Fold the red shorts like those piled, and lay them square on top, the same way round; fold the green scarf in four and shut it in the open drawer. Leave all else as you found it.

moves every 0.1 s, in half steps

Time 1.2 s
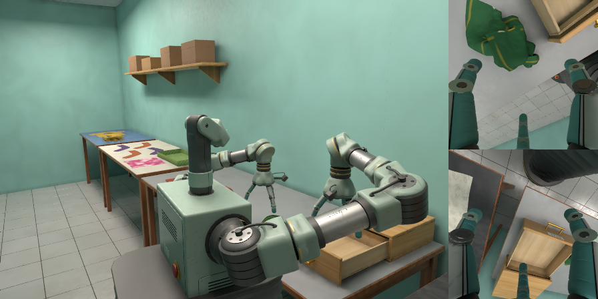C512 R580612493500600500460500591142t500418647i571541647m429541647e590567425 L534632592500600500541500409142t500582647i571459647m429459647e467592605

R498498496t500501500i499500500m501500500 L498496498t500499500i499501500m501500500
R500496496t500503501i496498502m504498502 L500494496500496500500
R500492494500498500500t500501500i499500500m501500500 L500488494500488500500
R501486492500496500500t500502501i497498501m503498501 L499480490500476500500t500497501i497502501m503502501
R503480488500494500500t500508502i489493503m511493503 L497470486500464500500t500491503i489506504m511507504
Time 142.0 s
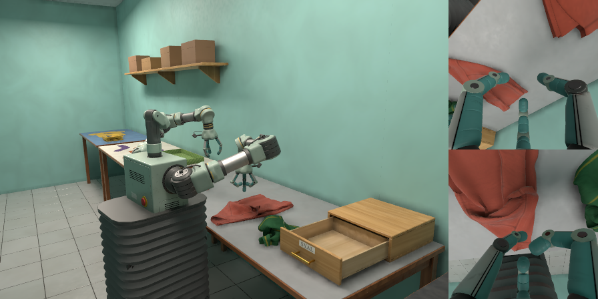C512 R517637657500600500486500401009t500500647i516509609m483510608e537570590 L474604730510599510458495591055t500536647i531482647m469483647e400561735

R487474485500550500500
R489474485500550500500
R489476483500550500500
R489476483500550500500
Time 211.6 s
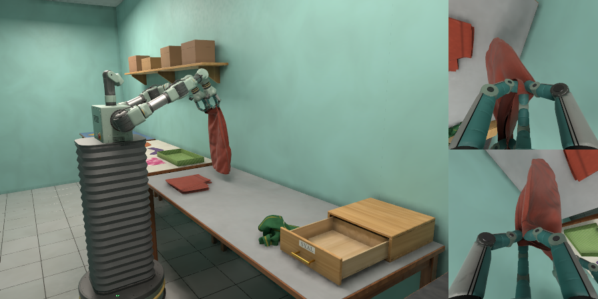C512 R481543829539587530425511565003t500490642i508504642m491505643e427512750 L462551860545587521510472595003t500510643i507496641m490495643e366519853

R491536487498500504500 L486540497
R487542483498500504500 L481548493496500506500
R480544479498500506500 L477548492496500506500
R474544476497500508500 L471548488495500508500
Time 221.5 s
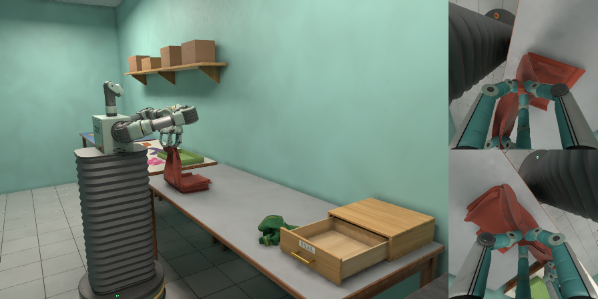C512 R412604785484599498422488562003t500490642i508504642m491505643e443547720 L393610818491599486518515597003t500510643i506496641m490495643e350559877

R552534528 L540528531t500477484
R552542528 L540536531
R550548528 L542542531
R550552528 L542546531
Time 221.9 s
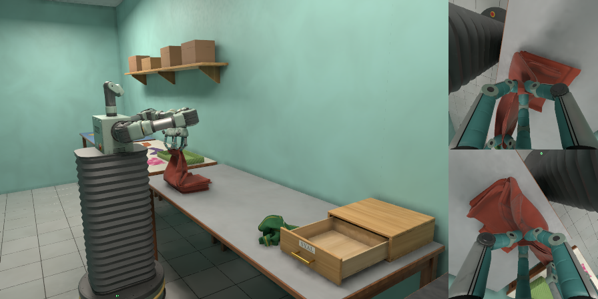C512 R420610790484599498422488562003t500490642i508504642m491505643e443550722 L399616822491599486518515597003t500510643i506496641m490495643e351561876

R550554526 L542550531
R550558526 L540554531
R548558524 L540556529
R548560524 L540554529502500500500
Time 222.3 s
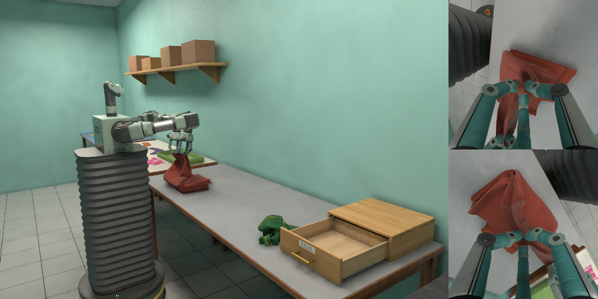C512 R427619795484599498422488562003t500490642i508504642m491505643e444555726 L406624827491599486518515597003t500510643i506496641m490495643e353565875

R548558524 L540554529
R548558524 L540552529
R546554525 L540550529
R546552525 L538548529
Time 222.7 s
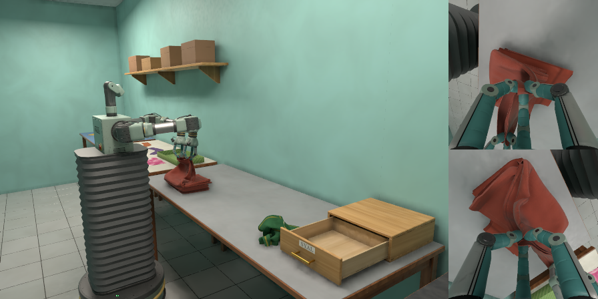C512 R434628799484599498422488562003t500490642i508504642m491505643e444560730 L413632831491599487518515597003t500510643i506496641m490495643e356569873

R546550525500500498500 L538546529
R546550525 L538544529
R546550523 L536544527
R544550523 L536544527502500498500
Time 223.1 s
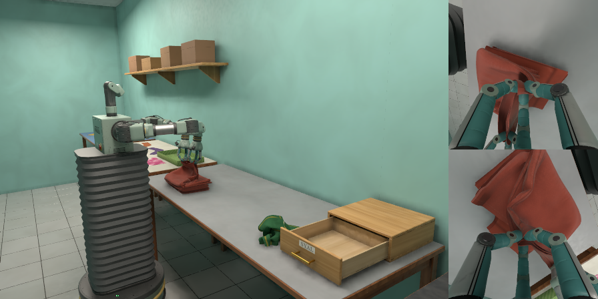C512 R441635803484599498422489562003t500490642i508504642m491505643e443565735 L419638834491599487518515597003t500510643i506496641m490495643e359573870

R544548523 L536544527
R544548523500500496500 L536544527
R544548523 L536544527
R544548521 L536544527
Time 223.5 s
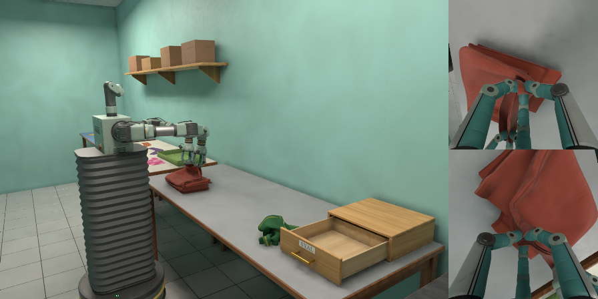C512 R448644808485599498422489562003t500490642i508504642m491505643e441570740 L426646838492599487518514597003t500510643i506496641m490495643e363577867

R544548521502500498500 L536544527
R542548521 L536544527
R542548519 L534542527504500498500
R535540515 L528536524
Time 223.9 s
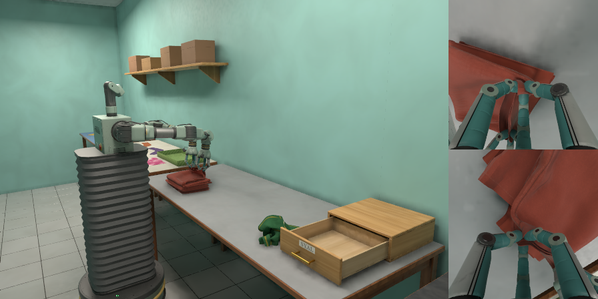C512 R455652811485599499422489562003t500490642i508504642m491505643e438576747 L432653842492599487518514597003t500510643i506496641m490495643e367581861

R527532512 L522528520
R518518505 L513516513
L505508510
R504502496
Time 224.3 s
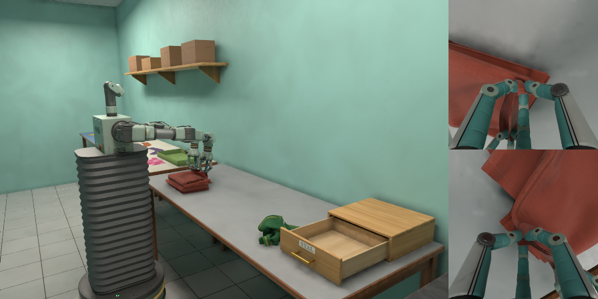C512 R457655813485599499422489562003t500490642i508504642m491505643e436579752 L435656844493599488519513597003t500510643i506496641m490495643e369583858

hold
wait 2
R504500498 L498500506
R508502501500502498500 L503502508
R514508505 L511504511
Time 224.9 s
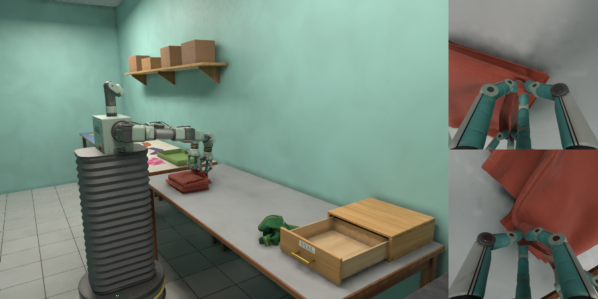C512 R458656813485599499422489562003t500490642i508504642m491505643e435579753 L435657844493599488518513597003t500510643i506496641m490495643e370583857

R519510509 L515506513
R523514510 L519508517
R523514512500500498500 L519510517
R519512509 L517508515
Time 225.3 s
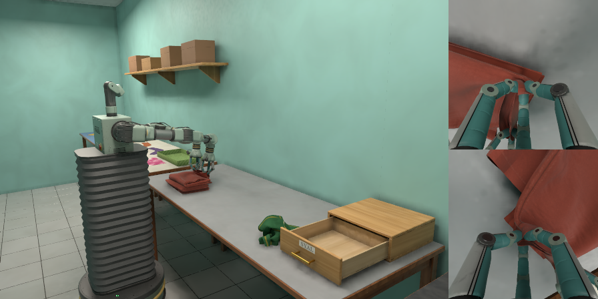C512 R461658815485599499422489562003t500490642i508504642m491505643e431582759 L438658846493599488518513597003t500510643i506496641m490495643e373584852

R512508505 L511504511
R506502500 L505500508
R500500496
L496498502
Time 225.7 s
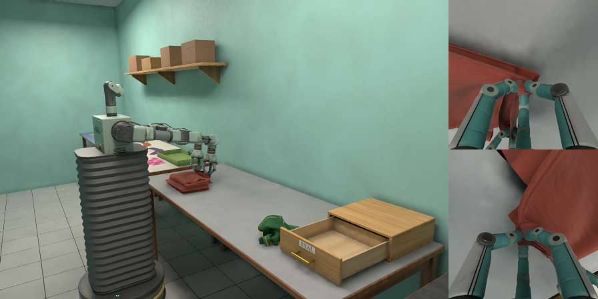C512 R464659817486599499422489562003t500490642i508504642m491505643e424585767 L440660847492599488518513597003t500510643i506496641m490495643e376585848

R495496492502502498500
R493496492
hold
R493496492500500498500
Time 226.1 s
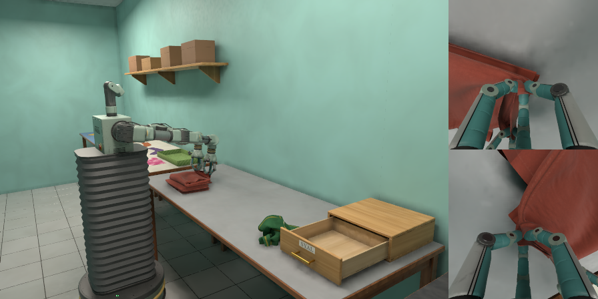C512 R464660817486599500423489563003t500490642i508504642m491505643e426585766 L441660848493599488518513597003t500510643i506496641m490495643e376585848

R493496492
Rm530483473 Li473516476
R495496492t500512492i480489485m521488484 L496496502500498498500t500487491i482510486m523512483
R496496494502500498500t500494501i501501499m500500498 L498496502t500506500i503499500m501500498
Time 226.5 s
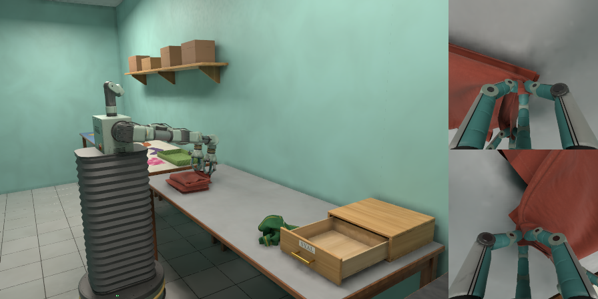C512 R464660817487599499423490563003t500490642i509504642m491505643e426585766 L441660848493599488518513597003t500510643i506496641m490495643e376585848

R498496494t500480504i517511504m483510503 L500496504502498496500t500520503i519489505m485490503
R498496494502500496500t500478504i520513504m480512504 L500496504t500522503i523487505m482488503
R496494496t500482503i521514504m479513504 L500494502504500496500t500521503i524487505m481488503
R496494496t500493501i511507502m491506502 L500494500t500508502i518491503m490493502
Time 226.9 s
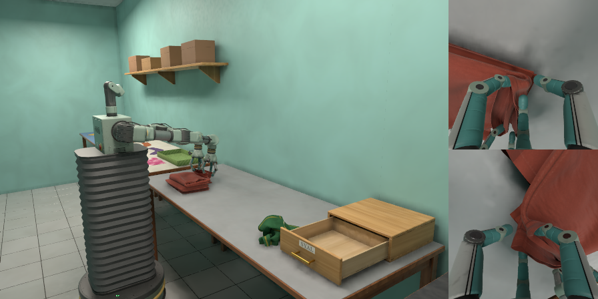C512 R465660818488599500422491562044t500469646i526515646m474515646e426584765 L442660849494599489518512598044t500532646i525485646m475486646e376585848

R496494496502500498500t500499500i503502500m498501500 L500494500502500496500t500501501i512494502m496497501
R494494496502500498500i498499500 L500494500t500497500m501500501
R494494496504500496500t500501500 L502494502502500496500i503499500m502501500
R496494496 Li500501500
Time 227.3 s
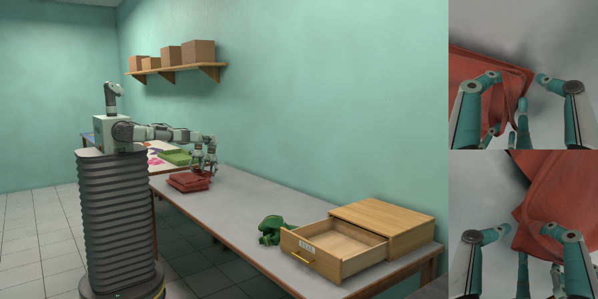C512 R465659818489599501422491562049t500468646i528517646m472516646e427584764 L443659849496599489518511598055t500532647i536479648m472483647e376585848

R498494496i499499500m501500500 L502494500502500496500i498502500m501501500
R498494496502500498500 L500494500i496503499
Li494504499
L496496500i494503499
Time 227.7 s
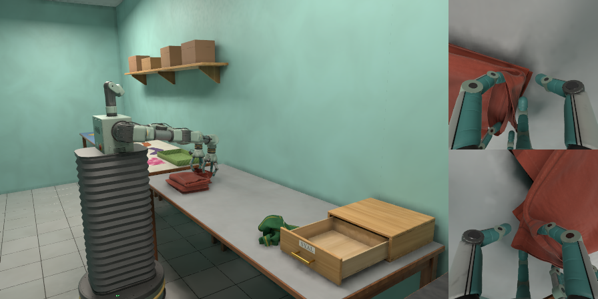C512 R466659818490600502422491562048t500468646i527516646m472516646e428584763 L444659849498599490518510598052t500532647i533481647m473484647e376585848

R494496494
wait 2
Li499501500
hold
L492496497
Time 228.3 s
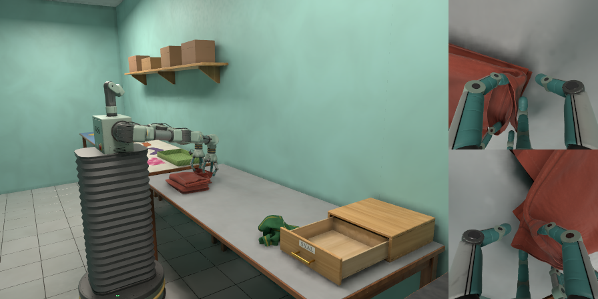C512 R466659819491600502422491562047t500468646i527516646m472516646e428584763 L444659850498599490518510598048t500532647i528484647m473484647e376585848

L490496495
hold
hold
hold
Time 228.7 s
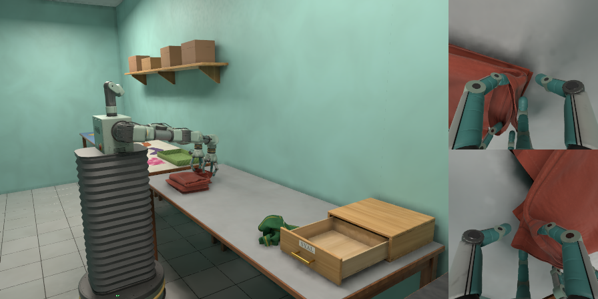C512 R466659819491600502422491562047t500468646i527516646m472516646e428584763 L443659849498599490518510598048t500532647i528484646m473484647e375585849

hold
R496494494502500498500 L498496500502500498500
R500494496 L500494502
R506494498504500496500 L505494508504500496500
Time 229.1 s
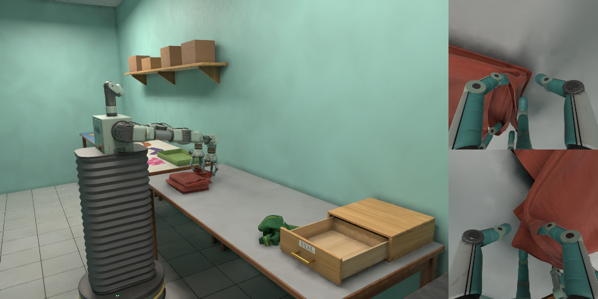C512 R466659819491600502422492562047t500468646i527516646m472516646e428583763 L444659850498600491518510598048t500532647i528484646m473484647e375585849

R508492499504500494500 L509492509504500494500
R510492501504500494500 L511494511506500494500
R512492501504500494500 L513492513506500494500
R512492501504500494500 L513494513506500494500
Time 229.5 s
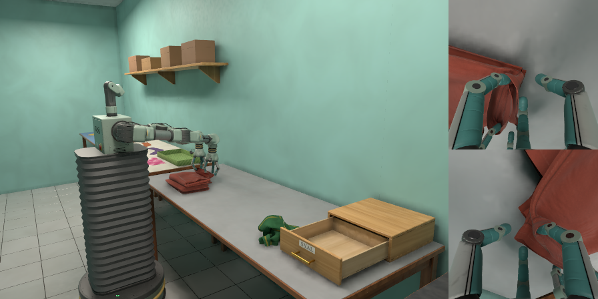C512 R469659820494600504422493562047t500468646i527516646m473516646e427584764 L446659852501600493518507598048t500532647i528484646m473484647e376585847

R512494501506500494500 L513492513506500494500
R512492499505500492500 L511494513504500494500
R510492499505500492500 L511494511504500494500
R508492497 L509494509504500494500
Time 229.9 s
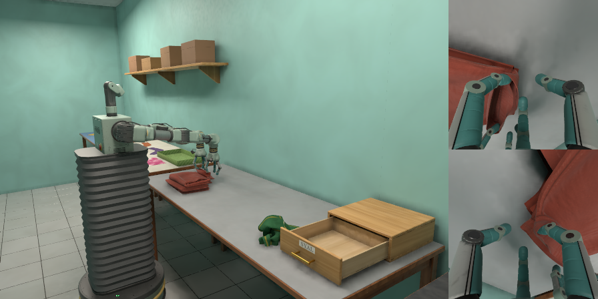C512 R472658821498600507422494562047t500468646i527516646m473516646e426584766 L450658855505600495518504598048t500532647i527484646m473484647e378585844

R506492498504500496500e472512532 L504494506504500494500
hold
L494494502
R492494495
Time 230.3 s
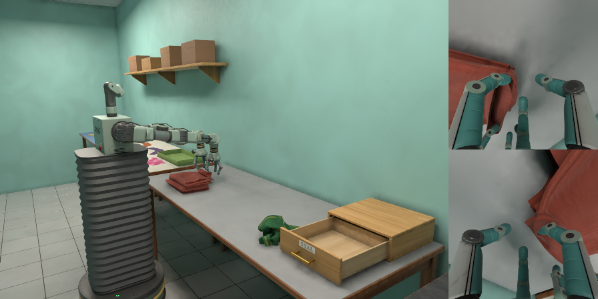C512 R474658822499600508422494562047t500468646i527516646m473516646e422585770 L451658856507600496518503598048t500532647i527484646m473484647e379585843

hold
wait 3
Li500501501
hold
L490496495i500501500
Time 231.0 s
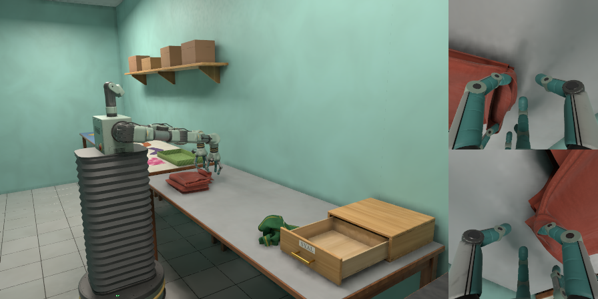C512 R474658822499600508422494562047t500468646i527516646m473516646e422585770 L451658856507600496518503598047t500532647i527484647m473484647e379585842

L488496495
hold
hold
hold
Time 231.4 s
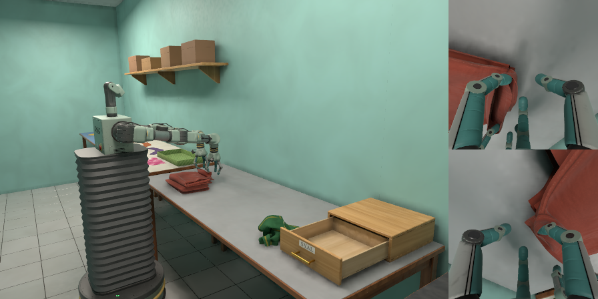C512 R474658822499600508422494562047t500468646i527516646m473516646e422585770 L451658856507600496518503598047t500532647i527485647m473484647e378585844

Ri500499501
Li501500500
hold
Ri500499500
R493494492500500498500 L494496498i501500500
R496494494502500496500e508502493 L498494500502500498500
R500492498504502494500e515496487 L502492500504500494500
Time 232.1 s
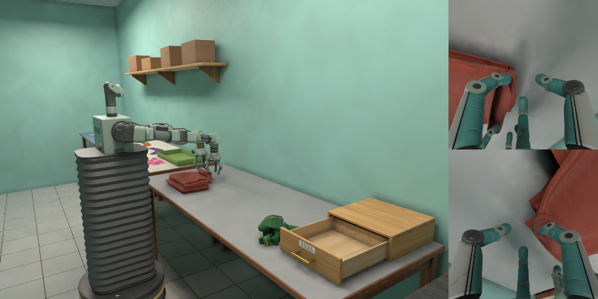C512 R474658822500600508422495562048t500468646i528516647m473516646e422585770 L451658856507600496518503598047t500532647i527484647m473484647e378585843

R504490502505502492500i500499499e520494474 L508488501505500492500
R506484502505502490500 L510486503507500489500i501501500
R504482504507502489500i499500499 L510482503507498489500i501500500
R504478504505502490500 L508480503505498490500i500499500
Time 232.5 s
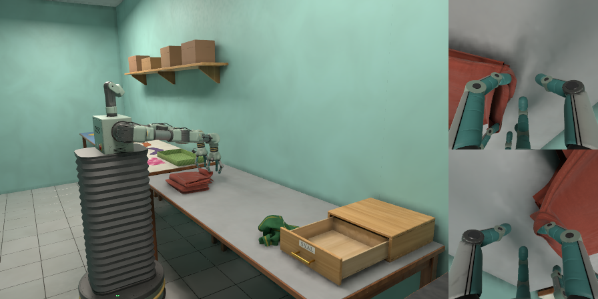C512 R476657823504599510422497562048t500468646i528515647m473516646e427583765 L453657857511599499518499598048t500532647i528485647m473484647e378584845

R504476504505500492500 L506478504i500499500
R502472504 L506476502504500496500
R500470502 L504472500
R498470500502500498500 L502472498502500498500
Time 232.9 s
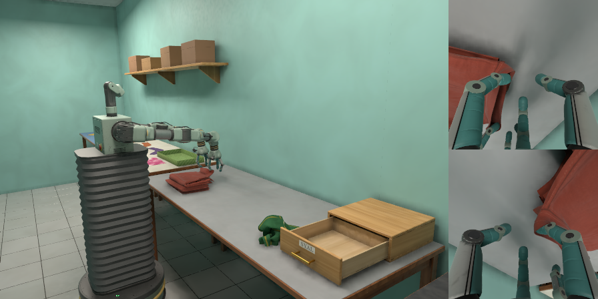C512 R478653825508599512422498563048t500468646i528516647m473516646e428581763 L456653858514599501518496598048t500532647i528484647m473484647e378582845

R494474500 L498472498
R494480498 L496478496
R494486496
hold
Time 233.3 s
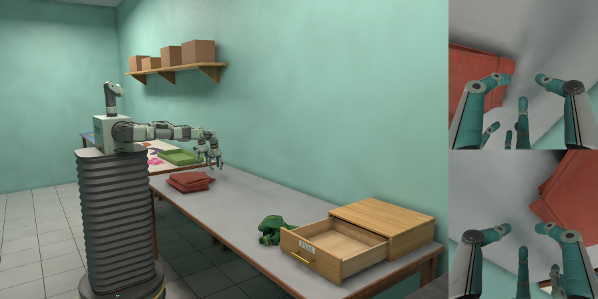C512 R478651825509599513422499563047t500468646i527516646m473516646e428580764 L457650858515599501517496598048t500532647i528484647m473484647e378580845

hold
hold
hold
hold
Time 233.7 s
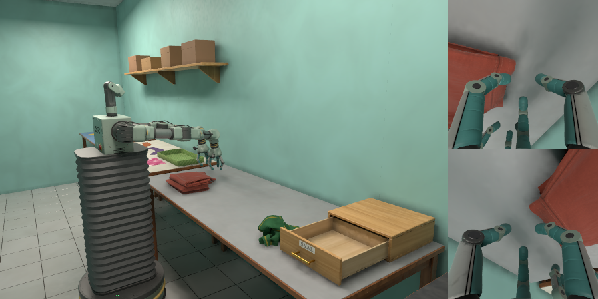C512 R478650826509599513422499563047t500468646i527516646m473516646e428579764 L457650858515599501517496598048t500532647i528484647m473484647e378580845

hold
R491478485t500499500i501501500m499500500 L489478493502500500500t500501500i501500500m499500500
R488458475498500498500t500496500i503502500m497502500 L485458487504500500500t500503500i503498500m497498500
R487428459496500496500 L478428480506500502500
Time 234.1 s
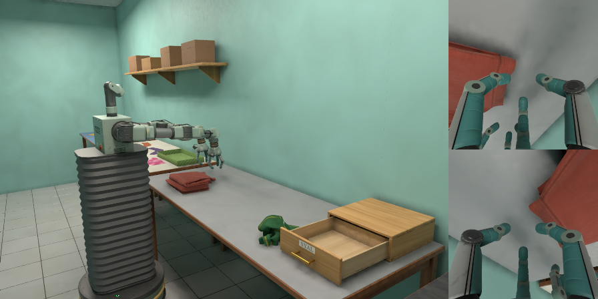C512 R478647824509599512422499563051t500466646i529517646m471517646e430577761 L456647857515599502517495598051t500534647i529483647m471483647e377579847

R482408445494500494500t500496500i504502500m496502500 L470408470508500503500t500503500i503498500m497498500
R477396436492500495500t500497500i503502500m497502500 L463396465508500503500t500504500i503498500m497498500
R475398430492500497500t500496500i504502500m496502500 L459396461508502503500i503499500m497498500
R470404426494500498500 L455404459504504502500t500504500i503499500m497498500
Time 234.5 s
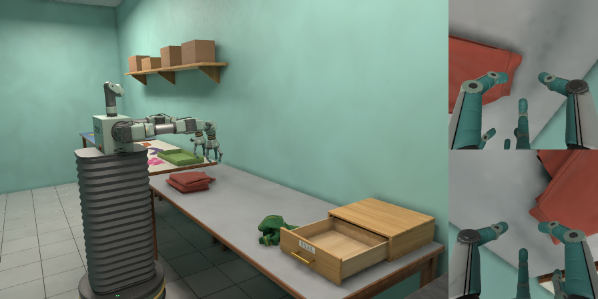C512 R475632815512599509422504563060t500462646i533519647m467519646e438565747 L451632852514599507518491598059t500538647i533481647m468481647e373569855

R468410422t500496500i504502500m497502500 L453410458500506498500t500503500i503498500m497498500
R466414418 L448414456496506496500t500503500i503498500m497499500
R462416417t500497500i503502500m497502500 L444416452496508494500t500503500i503498500m497499500
R457418413 L438418449496508494500m497499500
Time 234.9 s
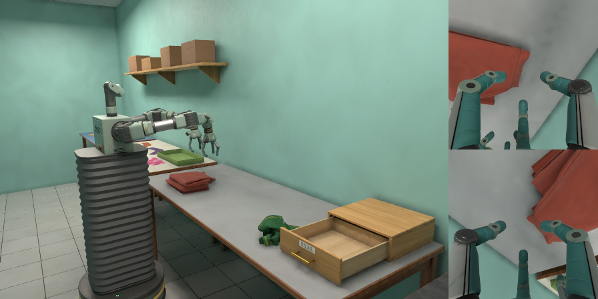C512 R471621804512599508422505563066t500459646i536520646m465521646e442555732 L445621846516599506521491597065t500541647i535480647m465480647e367559862

R453420411t500497500i503502500m497502500 L434422445496508494500t500503500i503498500m497498500
R449424408 L429424443494508494500t500503500m497498500
R446428404t500496500i503502500m497502500 L427428439494508494500t500504500i503498500m497498500
R442432400 L423434438494510494500
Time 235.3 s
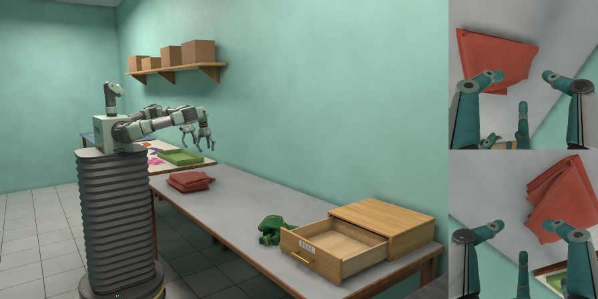C512 R463608789512599508422505563073t500455646i539522646m462523646e443546716 L434608836520598502525493597073t500545647i538478647m462478647e360553868

R438436398t500496500i503502500m496502500 L419438434496510494500t500503500i503498500m497498500e466478525
R434442395t500498500 L412444431496508494500
R432448395t500498500i503501500 L410448431496508494500t500503500i503499500m497498500
R439458406i502501500 L419458438496508494500t500502500i502499500
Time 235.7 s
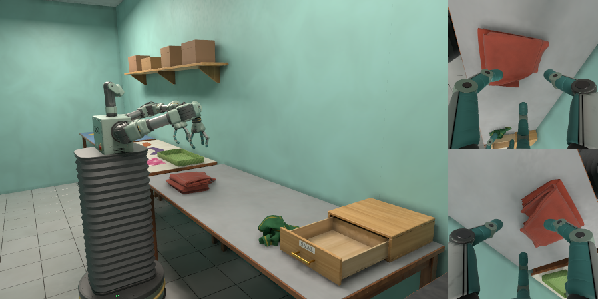C512 R454599773512599508422505563079t500452646i541524646m459524646e441541700 L421600826523597499529494595079t500548647i541476647m459476647e355549872

R448468424 L434468449
R466480450 L455480467
hold
R491494491
